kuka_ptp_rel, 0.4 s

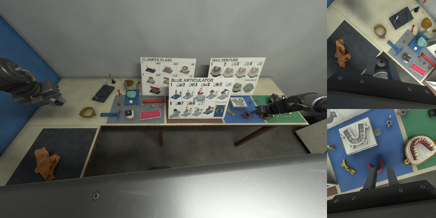R joints 78 73 -122 70 -26 5 -75, 475 -696 67, 37 -7 -93, -19 -98 0, 28. L joints 131 61 -126 128 -78 -5 -4, 463 435 341, 31 14 -94, 41 -91 0, 29. Torso joints 890. Base. Camera 121 -7 724, 56 -5 -83, -9 -100 0

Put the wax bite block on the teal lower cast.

R: PTP_REL {A1 -7.01, A2 -5.74, A3 0.68, A4 -8.78, A5 5.24, A6 3.68, A7 2.20}
L: PTP_REL {A1 0.14, A2 0.17, A3 0.00, A4 0.27, A5 -0.10, A6 -0.03, A7 0.11}
L: GRIP(22.7)
